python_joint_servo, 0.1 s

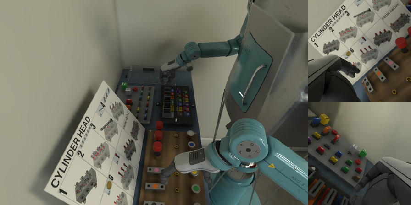R joints -14 34 -6 119 9 -56 32, 381 -322 65, 9 -1 -100, 99 -10 9, 2, tips 14 35 124, 16 60 125, 7 43 68. L joints -20 28 1 144 15 -82 22, 306 274 147, -3 0 -100, -100 0 3, 96, tips 15 12 123, 21 -106 124, 4 -106 125. Torso joints 417. Base. Camera 374 547 647, 6 -76 -64, -100 -8 0
right.servo_j([-0.252, 0.601, -0.106, 2.071, 0.165, -0.984, 0.557])
right.gripper.move(0.002)
right.move_thumb(0.014, 0.035, 0.124)
right.move_index(0.016, 0.060, 0.125)
right.move_middle(0.007, 0.043, 0.068)
left.servo_j([-0.351, 0.493, 0.022, 2.509, 0.269, -1.438, 0.382])
left.gripper.move(0.096)
left.move_thumb(0.015, 0.012, 0.123)
left.move_index(0.021, -0.106, 0.124)
left.move_middle(0.004, -0.106, 0.125)
torso.move(0.417)
base.move(0.000, 0.000, 0.000)

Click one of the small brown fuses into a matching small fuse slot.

right.servo_j([-0.062, 0.598, -0.160, 1.903, 0.232, -0.978, 0.506])
right.gripper.move(0.003)
right.move_thumb(0.015, 0.033, 0.124)
right.move_index(0.015, 0.060, 0.125)
right.move_middle(0.007, 0.044, 0.071)
